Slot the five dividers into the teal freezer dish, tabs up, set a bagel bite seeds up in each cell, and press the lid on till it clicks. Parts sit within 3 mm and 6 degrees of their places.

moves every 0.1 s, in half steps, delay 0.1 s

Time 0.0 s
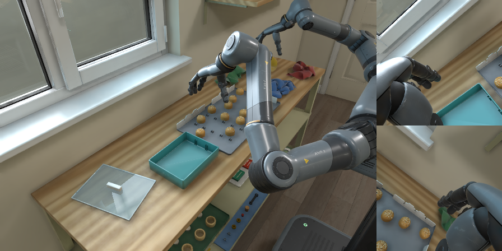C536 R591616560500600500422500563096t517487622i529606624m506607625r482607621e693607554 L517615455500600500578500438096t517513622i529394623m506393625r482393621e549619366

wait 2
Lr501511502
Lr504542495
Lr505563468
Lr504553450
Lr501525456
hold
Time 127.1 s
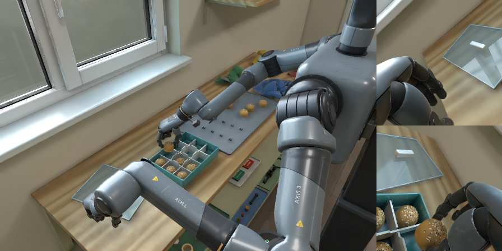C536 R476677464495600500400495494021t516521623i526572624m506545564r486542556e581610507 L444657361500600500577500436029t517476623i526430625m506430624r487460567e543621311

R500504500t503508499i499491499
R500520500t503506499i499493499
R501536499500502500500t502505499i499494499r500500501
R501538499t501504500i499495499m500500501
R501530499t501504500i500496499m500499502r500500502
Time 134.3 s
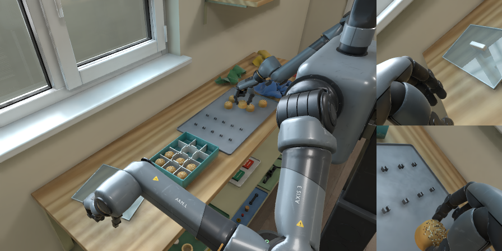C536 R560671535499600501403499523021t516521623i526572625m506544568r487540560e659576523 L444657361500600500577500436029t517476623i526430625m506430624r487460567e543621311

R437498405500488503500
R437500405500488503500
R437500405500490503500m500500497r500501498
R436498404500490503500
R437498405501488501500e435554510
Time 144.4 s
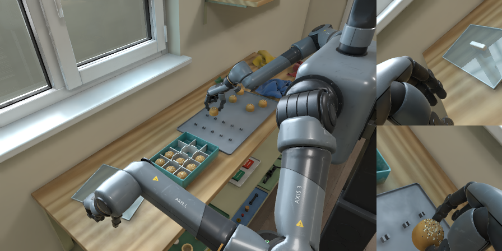C536 R526671520498600500403497524020t516522623i526571625m506545564r487542557e635592529 L444657361500600500577500436029t517476623i526430625m506430624r487460567e543621311

R447498404501490501500e444540493
R449500402501490501500e441538490
R450500404500490503500e435532487
R450500404500490503500
R449500405501490501500
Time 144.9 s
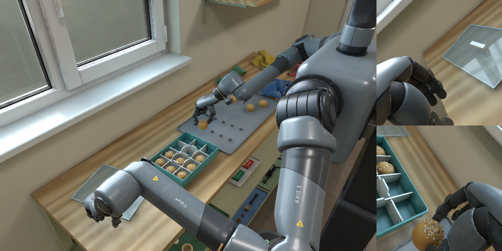C536 R510671491496600500401496514020t516522623i526571625m506545564r487542557e616604526 L444657361500600500577500436029t517476623i526430625m506430624r487460567e543621311

R450500407500492500500
R454504414499492501500
R462510425500492503500
R469516438500492503500e454520472
R480524458e468514478
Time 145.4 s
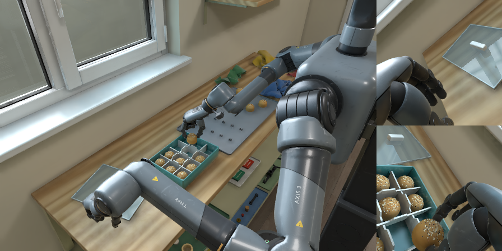C536 R499673470495600500400495507020t516522623i526571625m506545564r487542557e600612518 L444657361500600500577500436029t517476623i526430625m506430624r487460567e543621311

R488526478500496500500e482514484
R495520491e495512491
Re500506497
hold
hold
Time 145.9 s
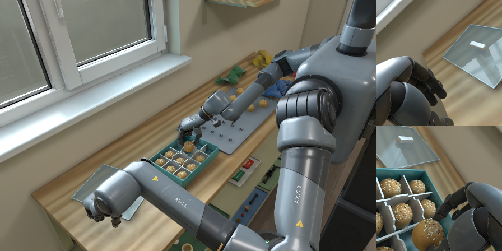C536 R497677467495600500400495505020t516522623i526571625m506545564r487542557e598614516 L444657361500600500577500436029t517476623i526430625m506430624r487460567e543621311

hold
R501514499t503508499r500501499
R503528497t503506500i499492499
R503534497t502505500i499494499r500501500
R501530499t501505499i499495499m500500501r500500502
R500524500t501504499i500496499m500500502r500499502
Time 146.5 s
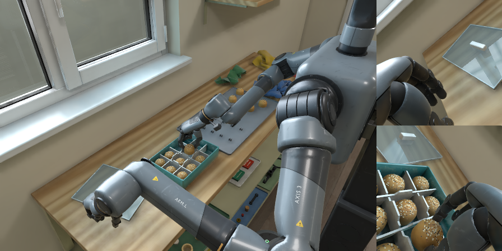C536 R497682466495600500400495505021t517520624i526571625m506545564r486543556e598616514 L444657361500600500577500436029t517476623i526430625m506430624r487460567e543621311

R500516500i500497499m500500503r500499503
R500510500t501504500m500499503
Rm500499503r500499502
Rt500503500r500499502
Rm500500502
